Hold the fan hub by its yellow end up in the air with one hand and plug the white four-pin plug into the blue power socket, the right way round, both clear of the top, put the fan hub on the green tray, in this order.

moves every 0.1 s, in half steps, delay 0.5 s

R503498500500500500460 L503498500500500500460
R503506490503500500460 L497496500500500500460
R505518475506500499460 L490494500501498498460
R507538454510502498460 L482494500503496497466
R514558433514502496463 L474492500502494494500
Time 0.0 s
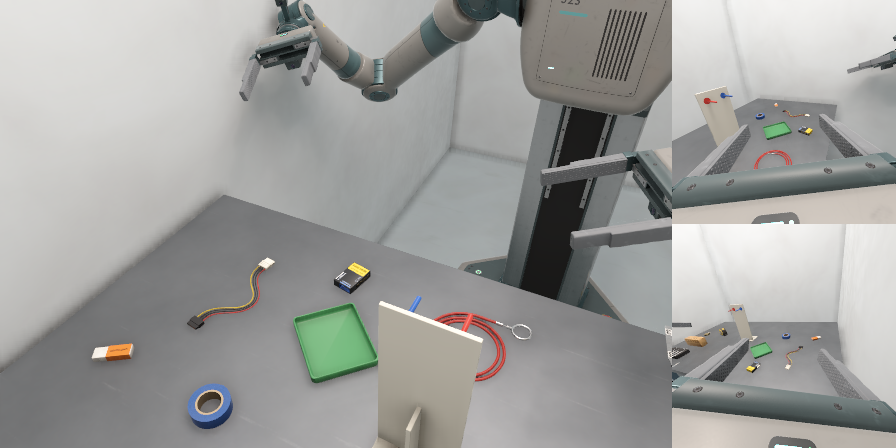C538 R464601488488521403405527518128e524641593 L573609393402518502501495600128e686663417

R519576417518504497500 L469492500502494494500
R527590408524504496500 L467490499502492491500
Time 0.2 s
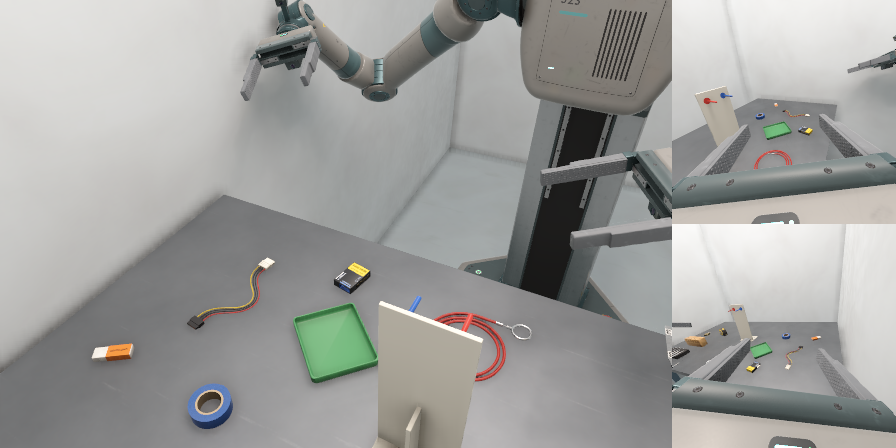C538 R464601488488521403405527518107e524641593 L573609393402518502501495600113e686663417

R529596405527504496500 L468492497503492490500
R532600405531506494500 L470492499503490490500
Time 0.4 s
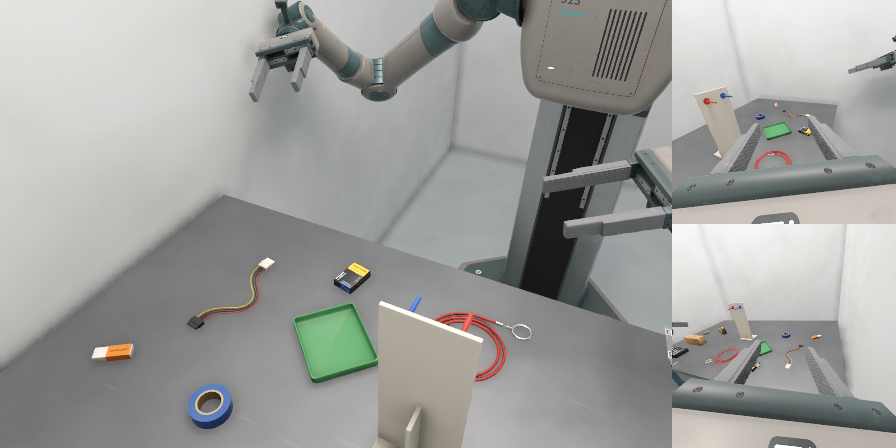C538 R465603486488523403405527518068e523641593 L572608393402518502501494600073e685663416

R531598406532506493500 L470492499505488488500
R531598409534506494500e447500430 L470494499505488488500
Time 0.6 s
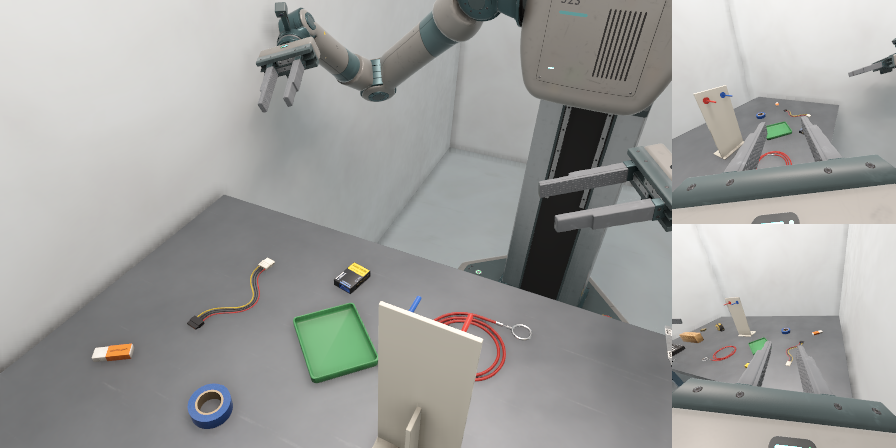C538 R465608480488527405406528520046e522641592 L570608393402520500499493600064e682662415

R527594411536506494500 L470490499506486487500
R523592413539508493500 L470492496504486485500
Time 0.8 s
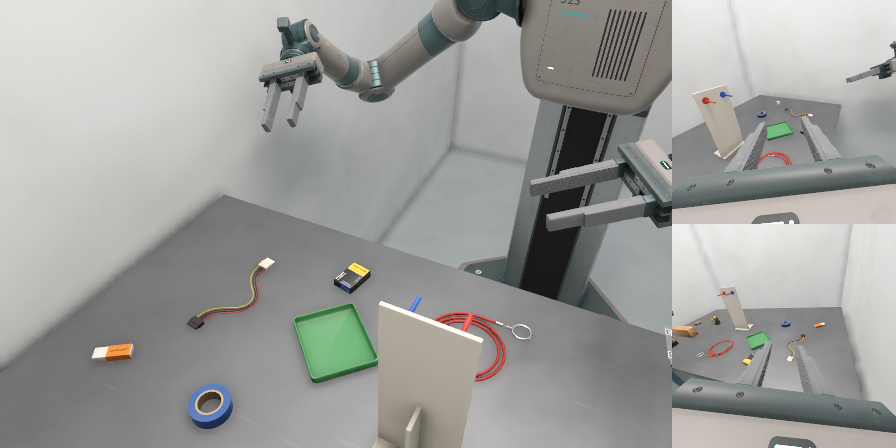C538 R467616472487534407407527523046e520641590 L567607392403523498496493600064e678662414

R517586413543510492500 L468492497506484484500
R509580417547510490500 L467492496506482484500
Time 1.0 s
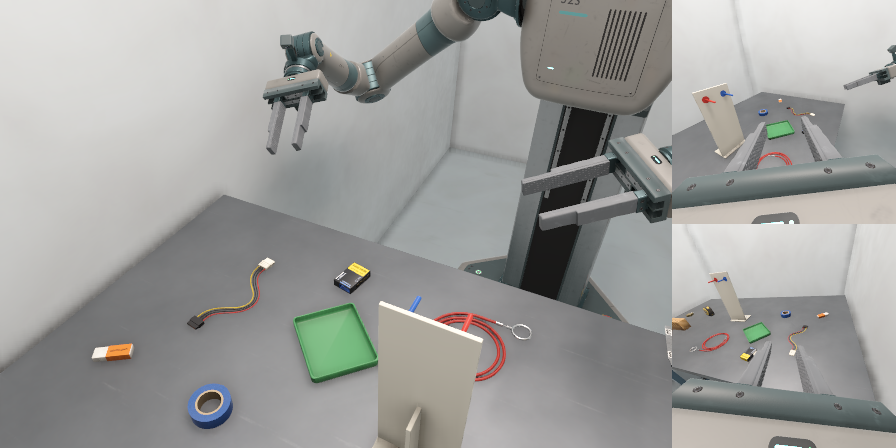C538 R470625463486542410407527527046e517640588 L564607392403526496493492599064e673660412

R501570420552512491500 L463490498507480482500
R490558427555512491500 L459490497507478482500
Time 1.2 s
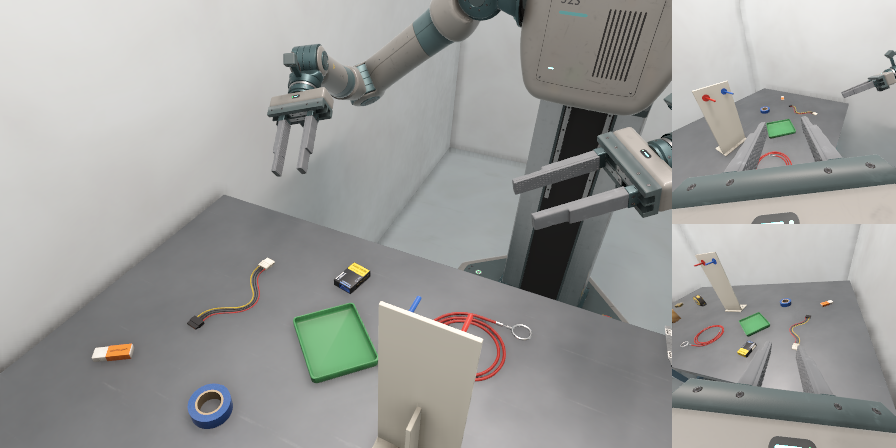C538 R472633456486551415408526531046e512639583 L561606392405529493489491599064e668659410

R477540434556514492500 L454488496507476479500e410450474
R461518444557514490500 L451488496507476479500e418438464
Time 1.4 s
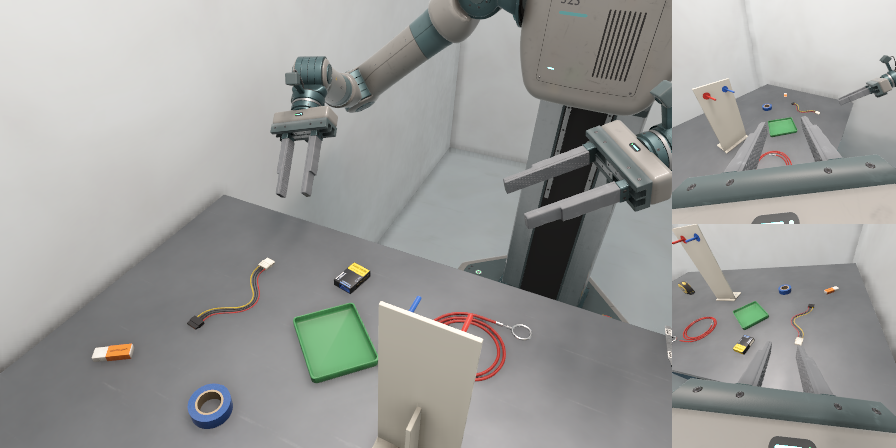C538 R473641448485561422410524536046e508640575 L558606392406534489485490598064e663658408

R447500454555512493500e447422342 L450486498507476479500e427426453
R438488465549510494500e444400370 L449486496505476481500e437422451
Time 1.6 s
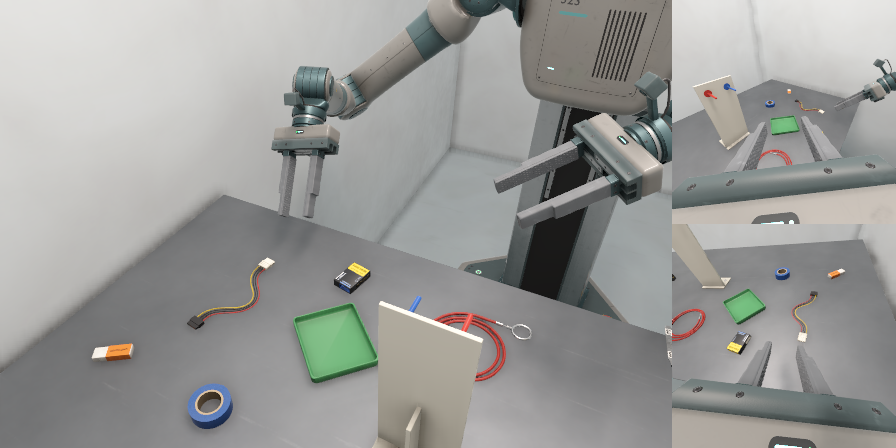C538 R474648441485571431412522542046e502640564 L555605391409538485479489597064e657655407

R438492477538508498500e454408408 L452486499506480484500e446424453
R446504487525508498500e474440440 L456484500505484488500e459430456
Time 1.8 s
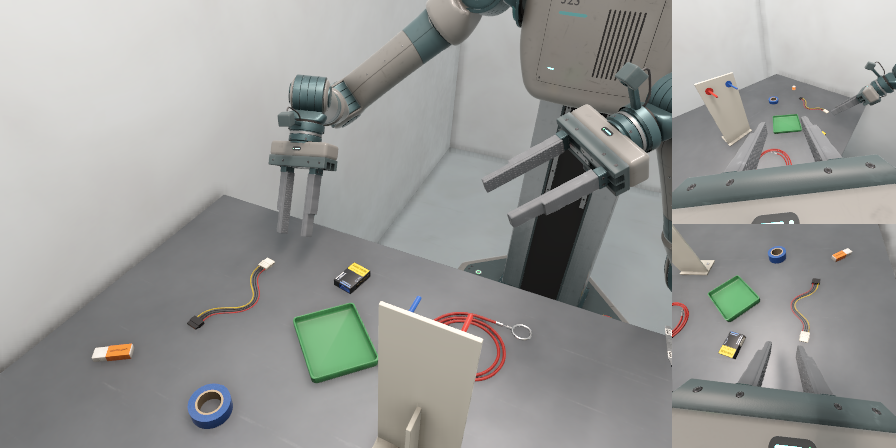C538 R473654434485582444414517548046e497638550 L551605391412543480472488595064e649652405

R465518492 L466488500502488491500e474442463
R481522495 L477490499e489456470
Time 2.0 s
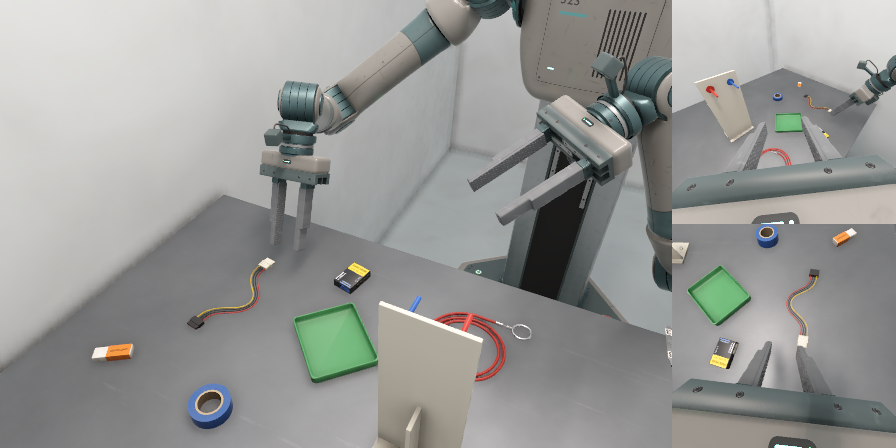C538 R469656430485590459416511554046e493635535 L547604391417549474465488593064e642647403

R494518498 L487494500e498474480
L497496500
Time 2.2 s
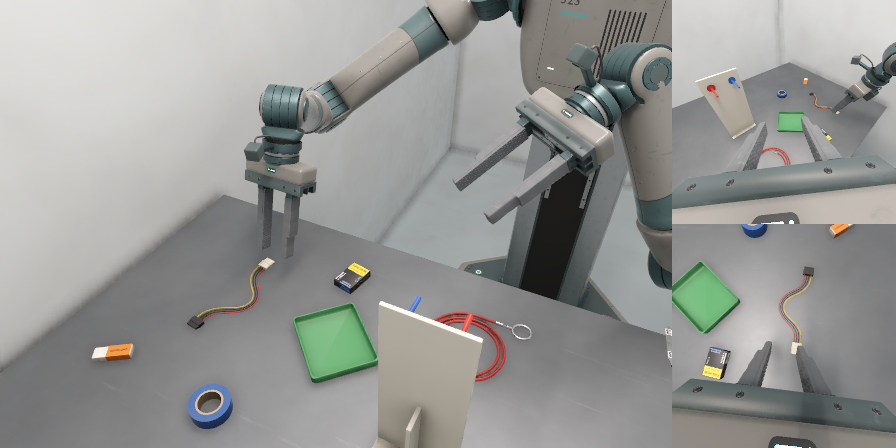C538 R464655426486595473418504557046e488627523 L542603390422554470457489590064e636641398

R503502500
hold
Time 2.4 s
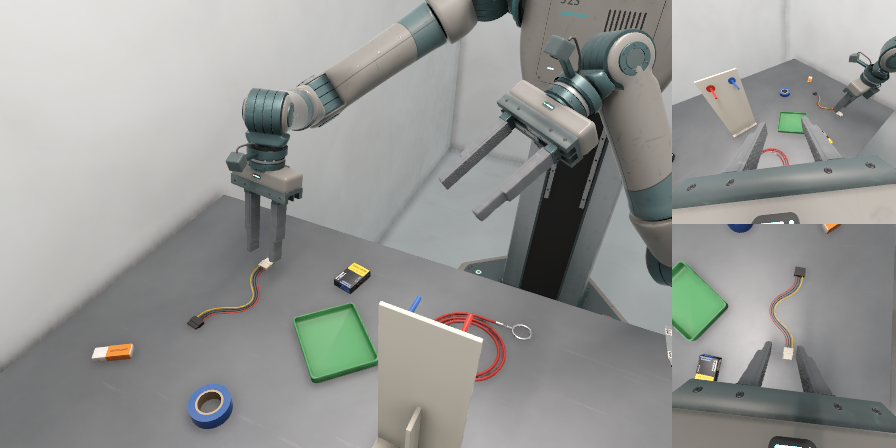C538 R459656425487597481419500559046e485620517 L538602390425558467453489588064e632635395

hold
hold
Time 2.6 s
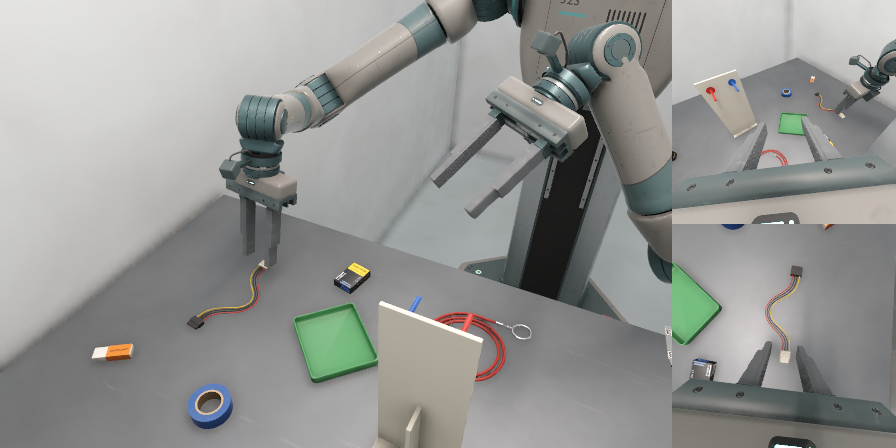C538 R457658425487597482420500560046e485620516 L536601390427559465451490587064e630630392

hold
R504496501 L504496501
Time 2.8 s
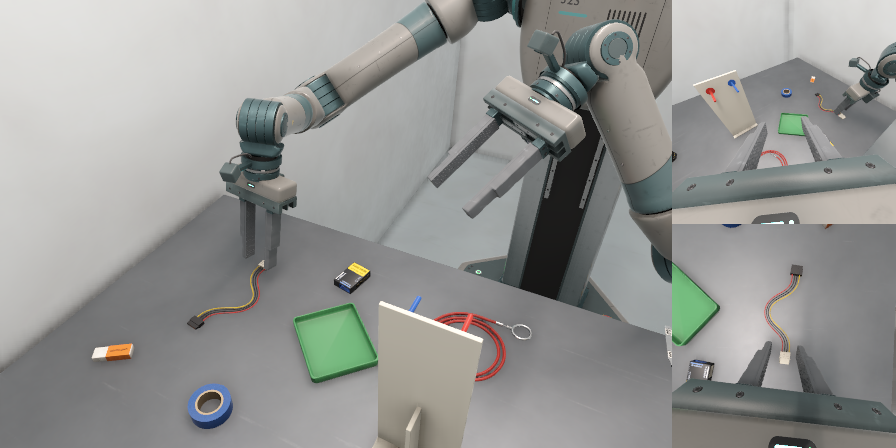C538 R457659425487597482420500559046e485620516 L535601390427559465451490586064e630629391

R504494501
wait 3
L504498501
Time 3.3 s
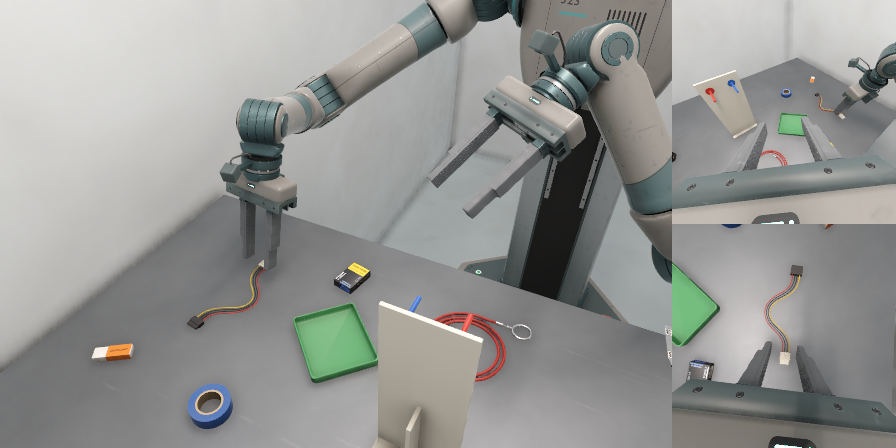C538 R457659425486597481420500559046e485620516 L535601390427559465451490587064e630629391

R502500501
R503504503500498500500
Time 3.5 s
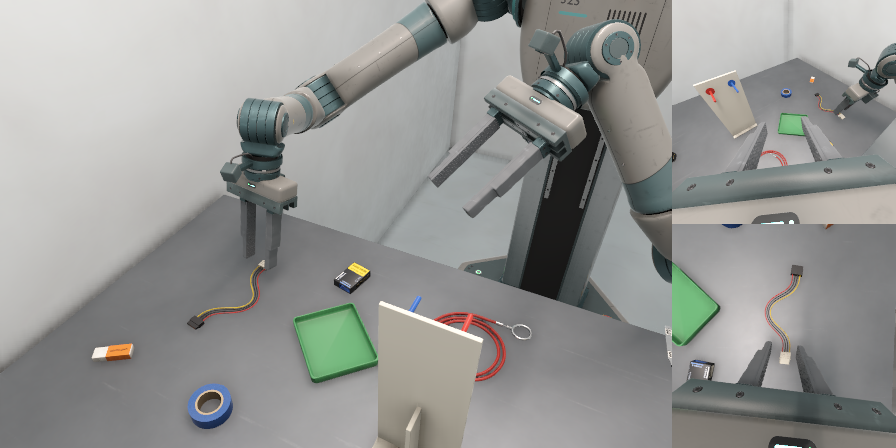C538 R457659425486597481420500560046e485620516 L535601390427559465451490587064e630629390

R502510504
R502512504
R501512506
R501512506502498501500
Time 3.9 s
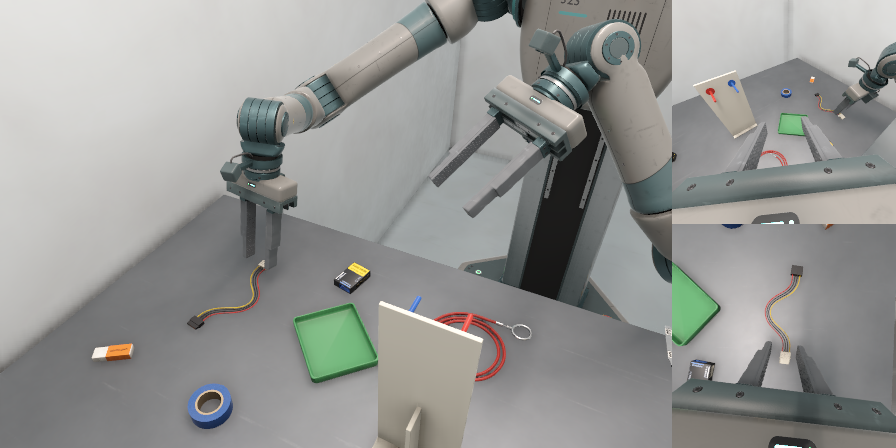C538 R457659425486597481420500560046e485620516 L535601390427559465451490587064e630628390

R501510506
R502510504
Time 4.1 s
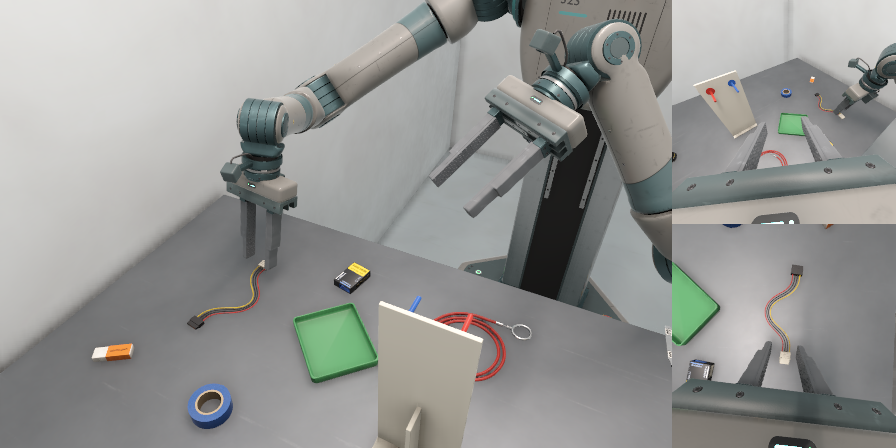C538 R457659425487597481419500559046e485620516 L536601390427559465451490587064e631629390

R500510503
R502512501
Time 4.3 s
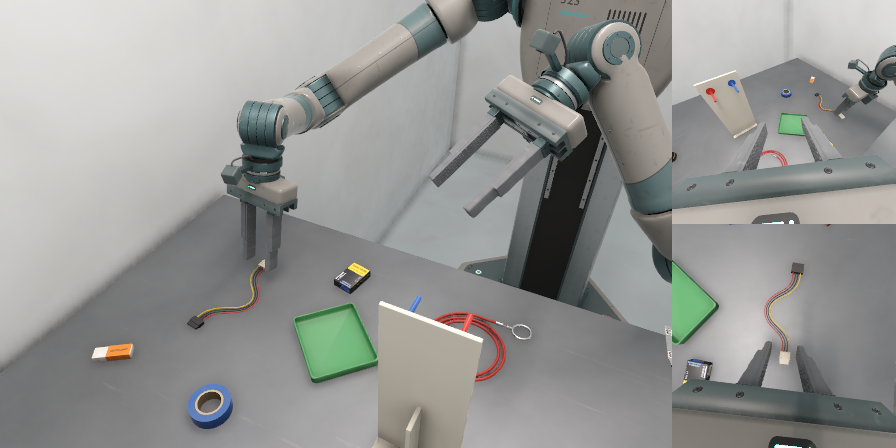C538 R457661425487597481419500559046e485621517 L536601390427559465451490587064e631629390

R502512501
R503512500
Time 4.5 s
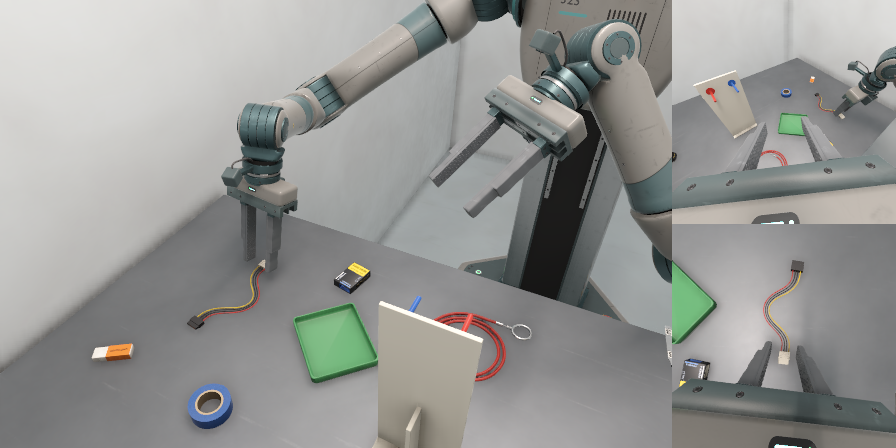C538 R457662426487597482419500558046e485621517 L536601390427559465451490587064e631629390

R503512500
R503512500
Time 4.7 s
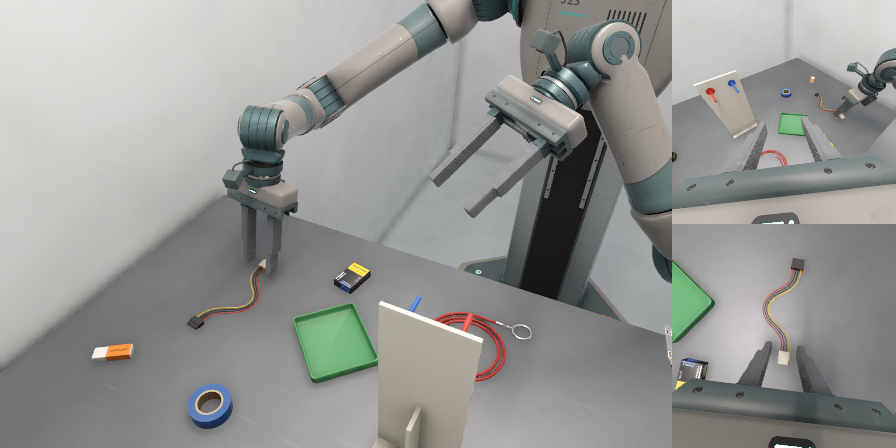C538 R457663426486597482419499558046e485621517 L536601390427559465451490587064e631629390

R503498500
hold
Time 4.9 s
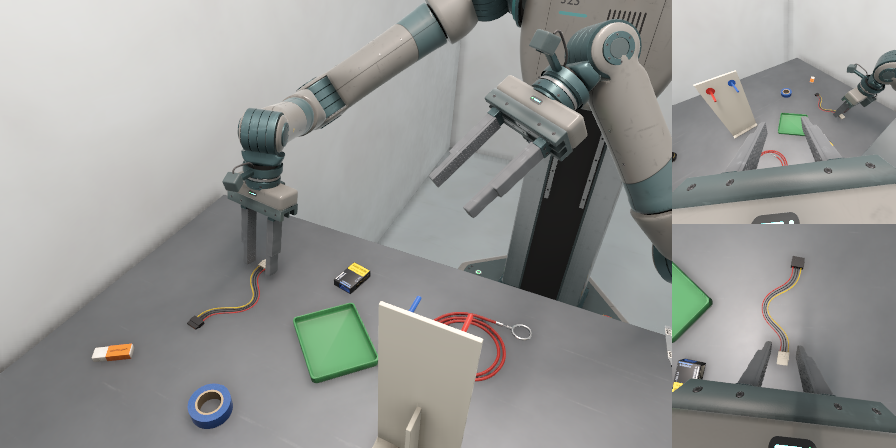C538 R457664426486597482419499558046e485622518 L536601390427559465451490587064e631629390

hold
hold
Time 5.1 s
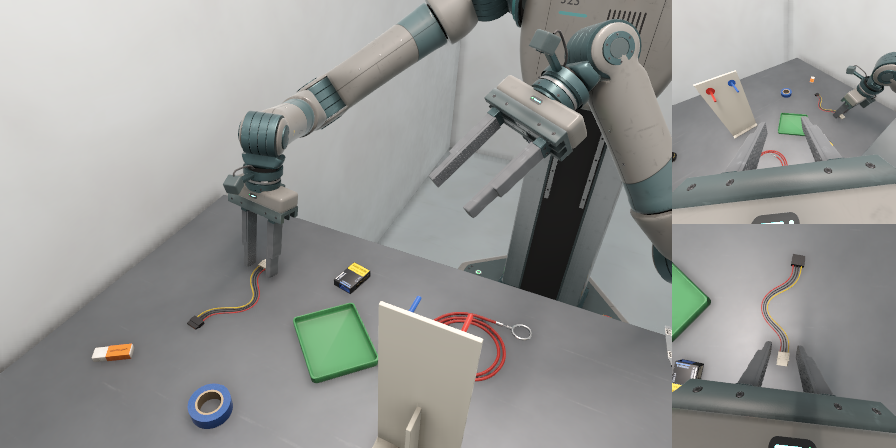C538 R457665426486597482419499558046e486622518 L536601390427559465451490587064e631629390

hold
hold
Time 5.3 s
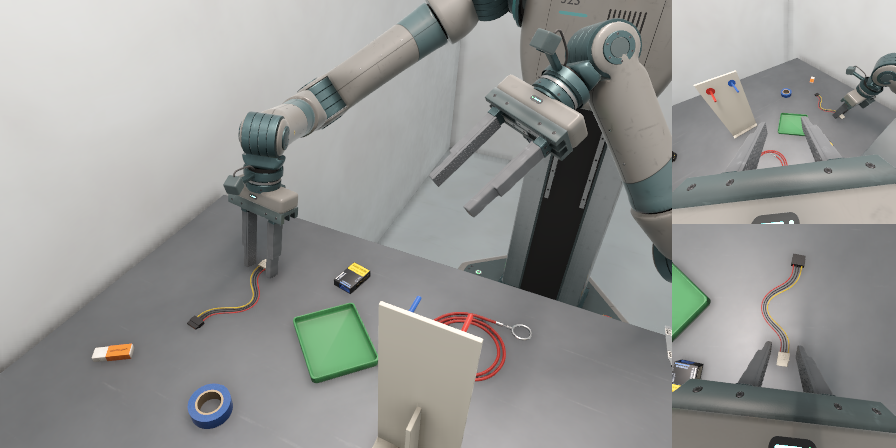C538 R457666426486597481419500558045e486622518 L536601390427558465451490587064e631629390

R504496501
R504496501500500500460
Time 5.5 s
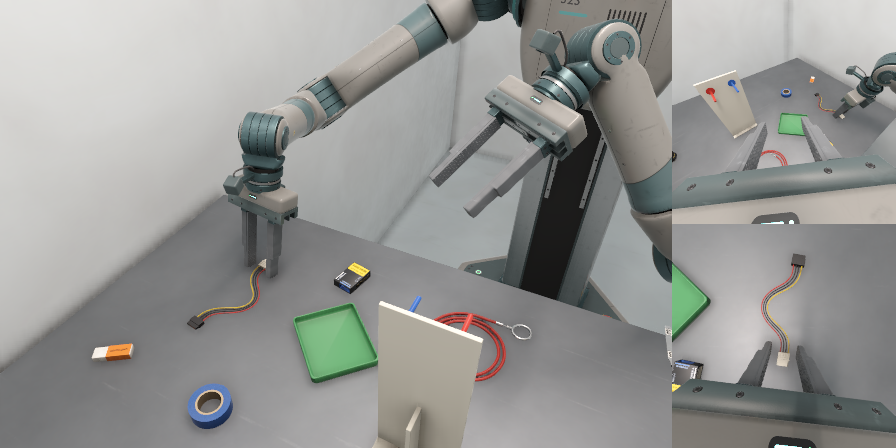C538 R457666426487597482419500558045e486622518 L535601390427559465451490587064e631629390

R503496503500500500460
R502496501500500500469
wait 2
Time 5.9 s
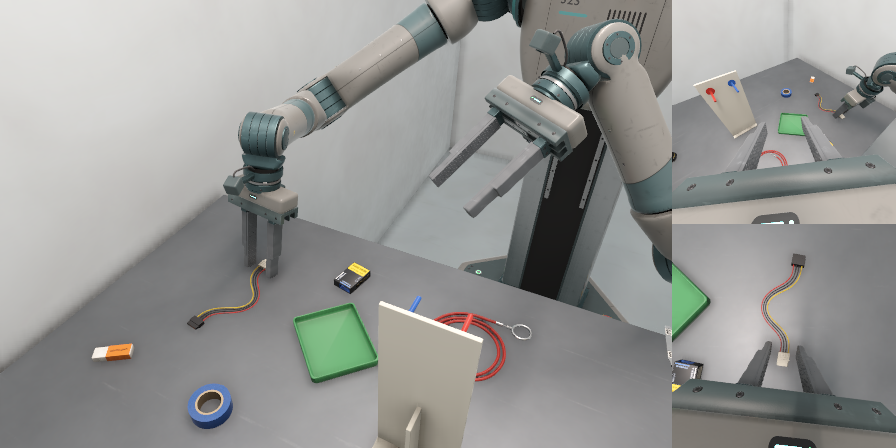C538 R457666426486597482419499558045e486622518 L536601390427559465451490587064e631629390

hold
R503480500 L499504504e503498497
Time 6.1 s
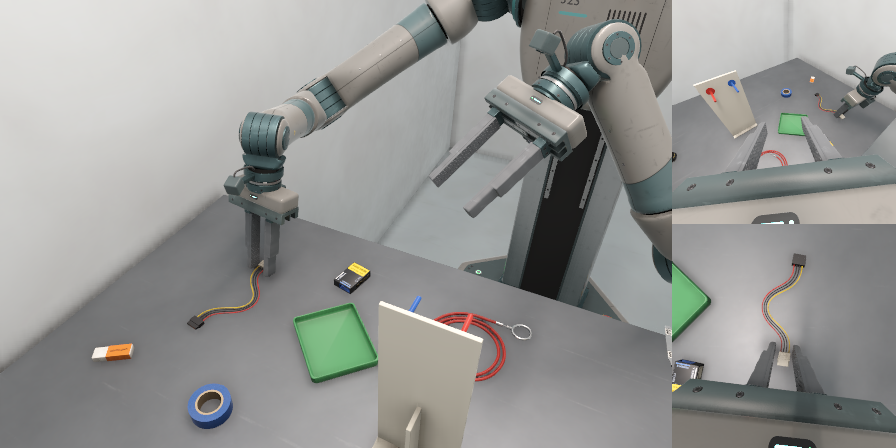C538 R457665426487597482419500558021e486622518 L535601390427559465451490587064e631629390

R504462498 L494512511500498500500e505494494
R506436492496502499500 L482524519500496497500e499488492
R510420485490506497500 L473536527502492494500e491480492
R517416473481514492500 L463546532503486490500e475466490
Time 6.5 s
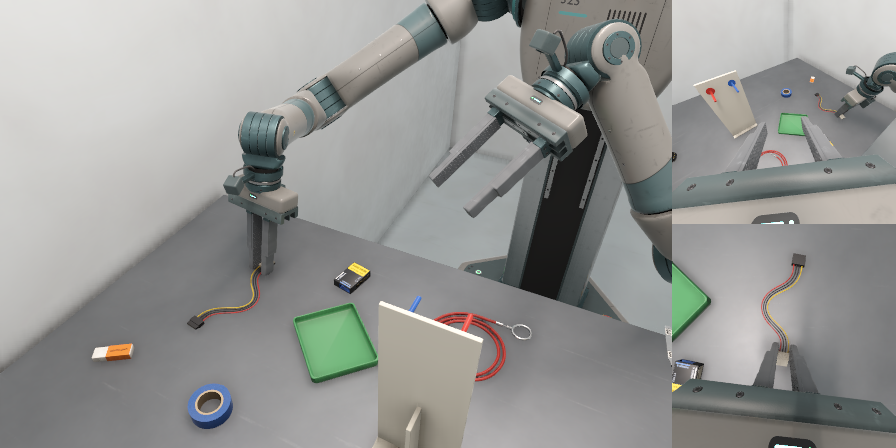C538 R457665426487597482419500558021e486622518 L536601390427559465451490587064e631629390

R523422462472520487500 L457550537505480488500e461454491
R526434456466526485500 L454558540504478485500e450448495
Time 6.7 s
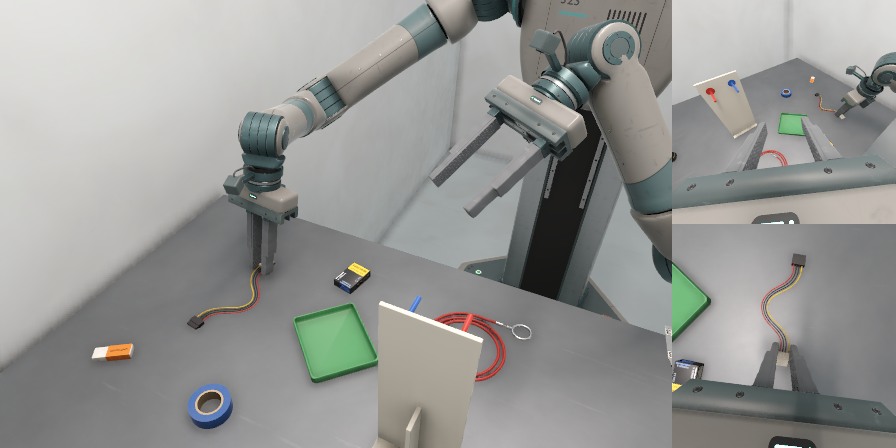C538 R457665426487597482419500558021e485622518 L535601390427559465451490587064e631628390

R525444454463526482500 L453564544504476485500e445446501
R524452458463526482500 L454574550504478485500e442442504
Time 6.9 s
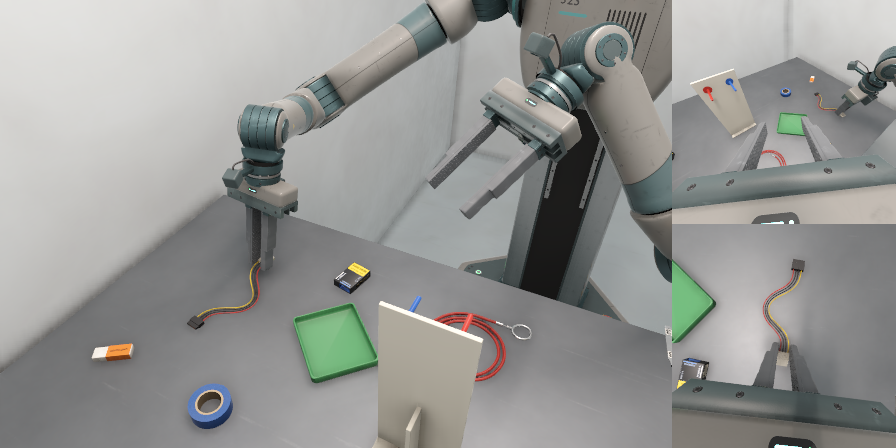C538 R457661426487597481419500558021e485621517 L534603391427559465450490586064e631628390

R523456459466524482500 L453582554503480487500e442440507
R522460464468520482500 L453588557502482488500e441442511
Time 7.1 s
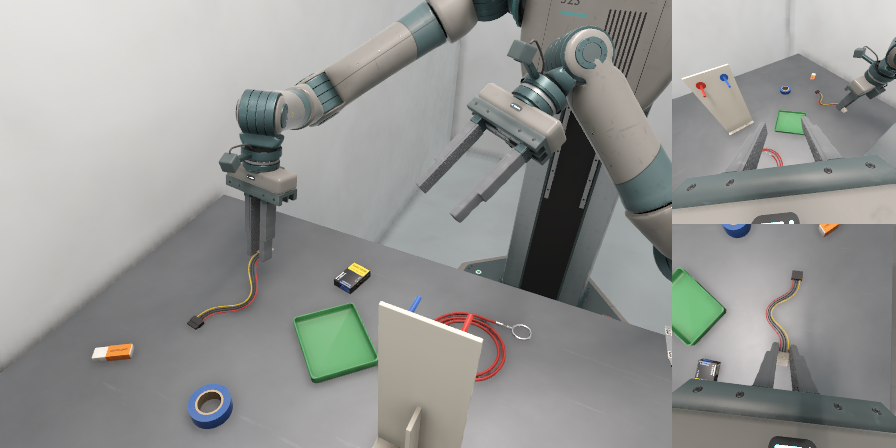C538 R458654424487597477420504560021e484619516 L531607394430561463447491584064e629625389

R521460465470518483500 L452592561503484490500e438442519
R518464468474516484500 L452596561502486491500e436444525
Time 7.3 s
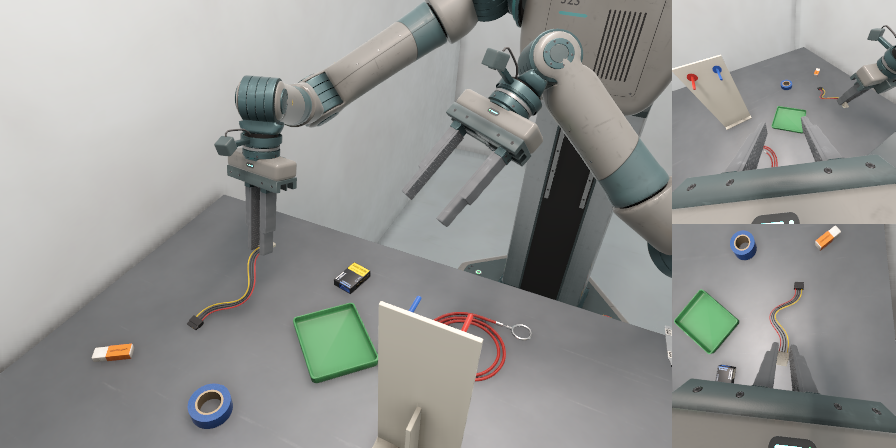C538 R460648420490595469425513565021e484620516 L527611397435564459441492581064e625621388

R517464470477514487500 L453598560504488493500e436446530
R517466473480512486500 L457598555502492494500e438448534
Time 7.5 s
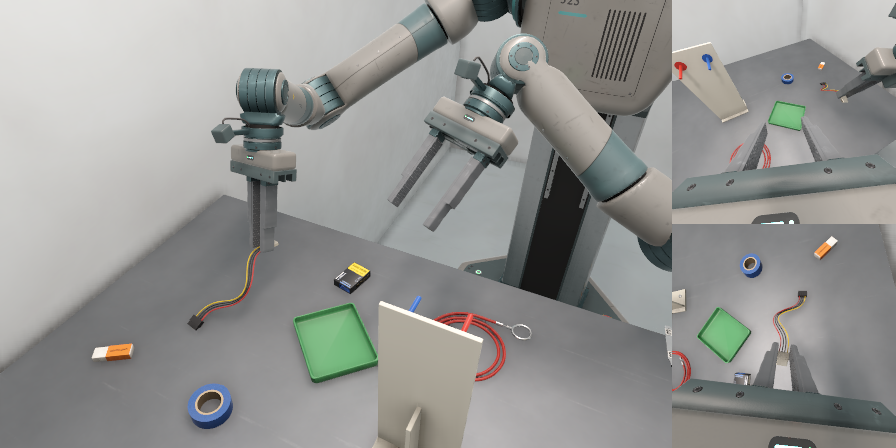C538 R462644416492591460432524569021e485621516 L522618401441567455435494576064e620616389

R516466474483510489500 L460594548504494495500e442450535
R516470477486508491500 L469586534503496497500e453460531
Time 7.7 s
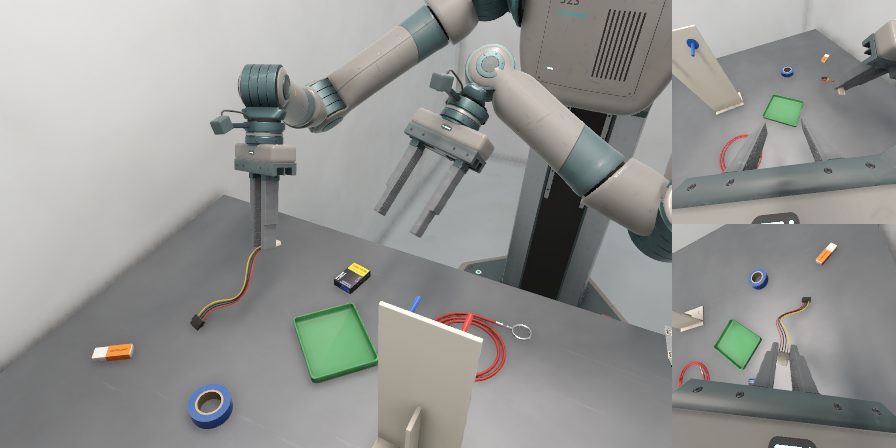C538 R463640413494587452438534570021e487624517 L518625406447570452431497572064e615611390

R514472480489506494500 L475574521e469486529
R513478485492504494500 L485554509
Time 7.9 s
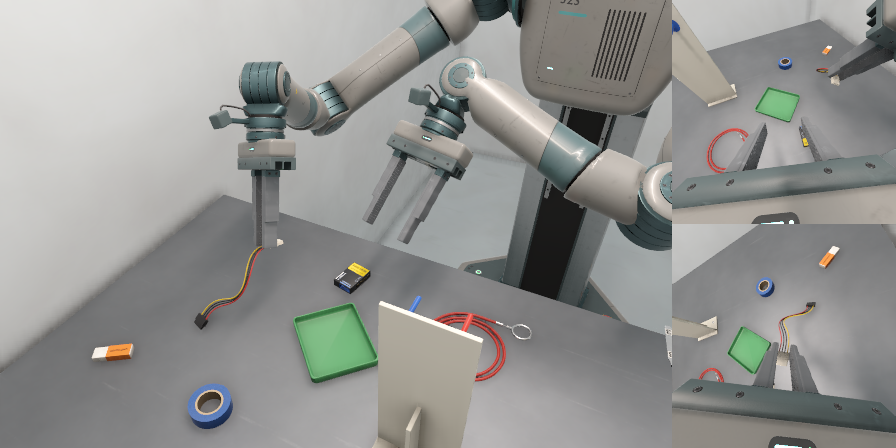C538 R465637410495583445443543570021e488626517 L514633411451571450427498569064e609606392

R509484489 L492538504
L497520500
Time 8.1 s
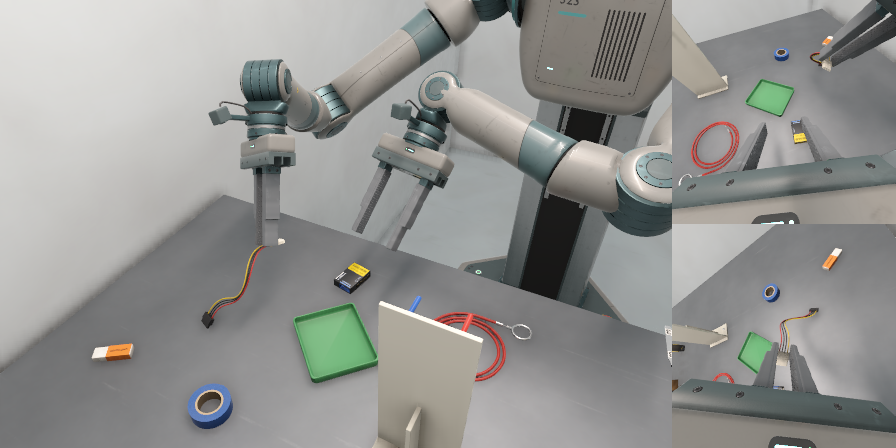C538 R466635408497580440448549569021e489627516 L509642416454572448425499566064e604602395

hold
hold
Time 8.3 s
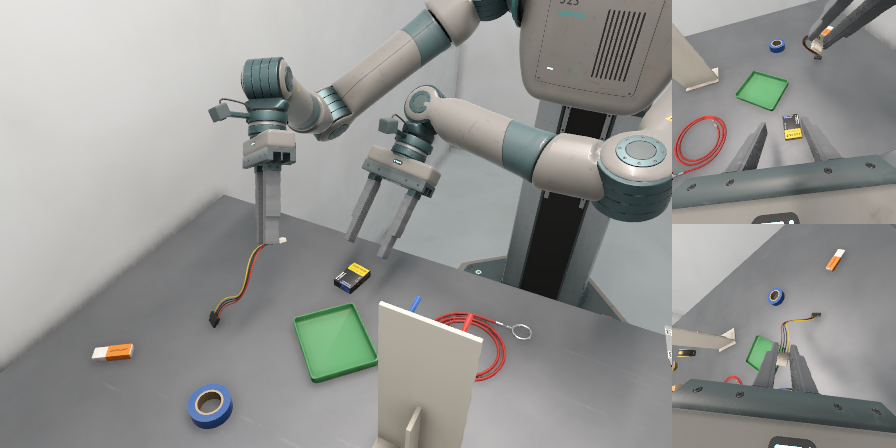C538 R467632406497578437451554569021e490628515 L506650419456573448424500565064e599598398

hold
hold
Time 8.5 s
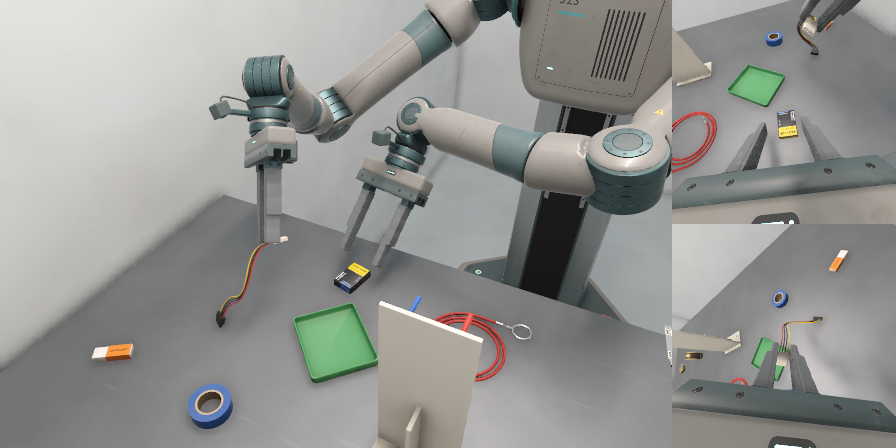C538 R468630404498576435453557568021e490628514 L504656420456573448424500564064e598598400

hold
L502506501
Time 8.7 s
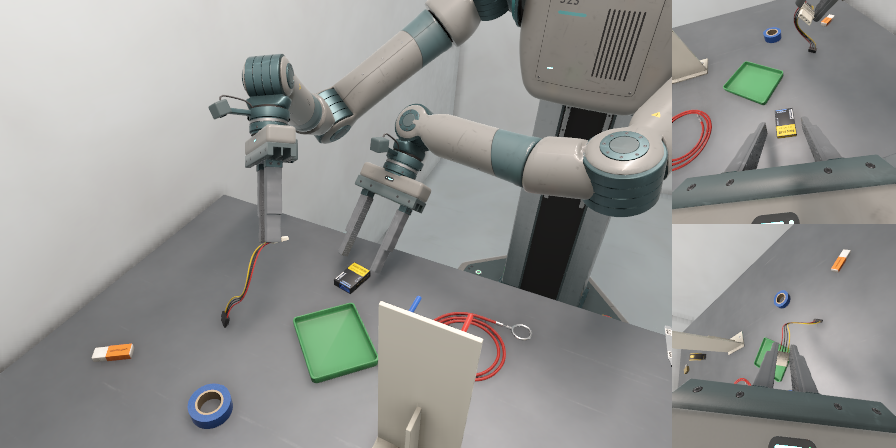C538 R468630403498576434454558567021e490628513 L504658420456573448424500565064e598599400

L502514501
L502520501
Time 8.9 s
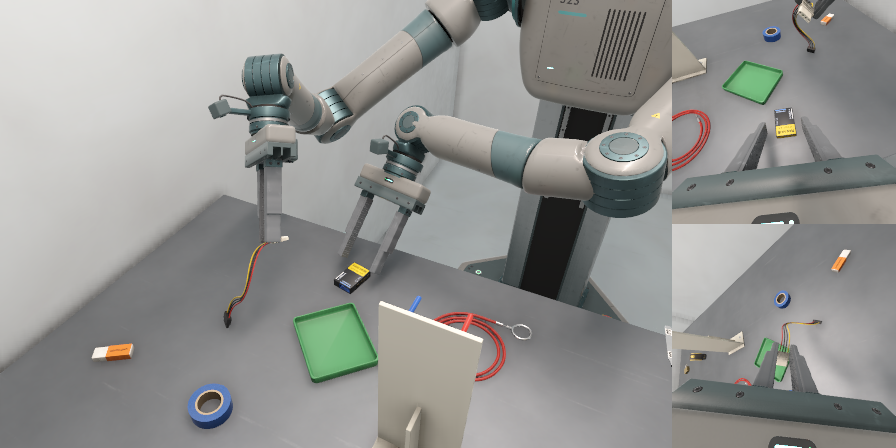C538 R468630403498575434454558567021e490628513 L504659420456573448424500565064e598599400

L502520501
L502518501
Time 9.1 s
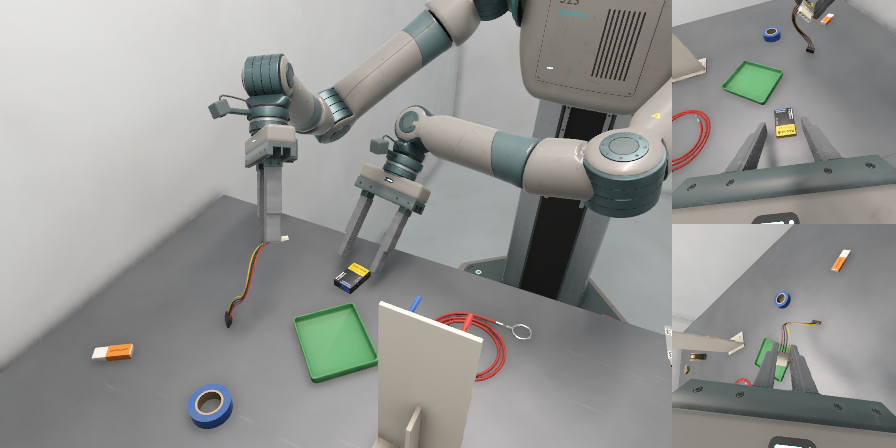C538 R468630403498575434454558567021e490628513 L504659420456574448424500565064e598599400

L502514501
hold
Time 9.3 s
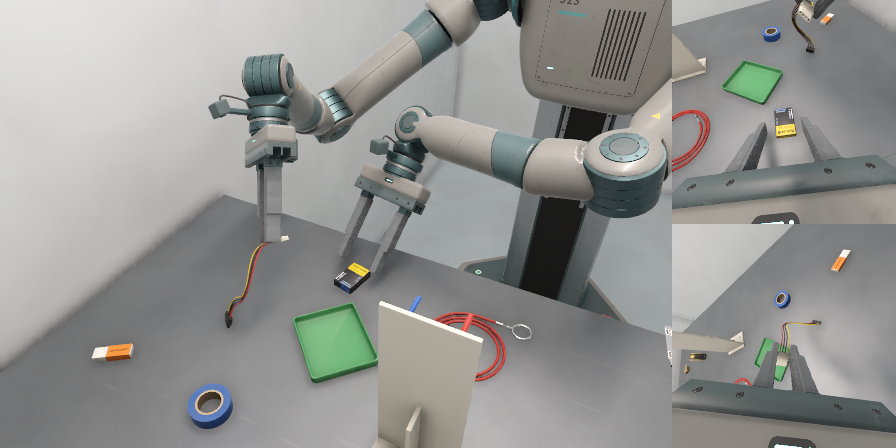C538 R468630403498576434454558567021e490628513 L504659420456574449424500565064e598600400

hold
hold
